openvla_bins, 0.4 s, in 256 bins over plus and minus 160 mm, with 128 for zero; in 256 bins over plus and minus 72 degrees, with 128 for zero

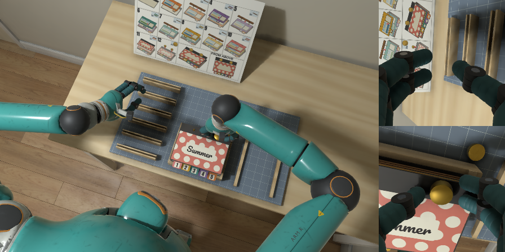R 92 30 972, 1 30 95, 100 2 -2, 34, tips 0 -26 146, 12 25 146, -12 25 146. L -157 -92 935, 53 -34 78, -19 85 50, 20, tips 0 19 146, 12 -18 147, -12 -18 147. Base. Camera 1839, 0 -30 -95

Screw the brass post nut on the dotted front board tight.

128 129 128 128 102 45 70 128 128 128 128 128 128 128 128 128 128 128 128 128 128 128 41 128 128 128 128 128 128 128 128 128 128 128 128
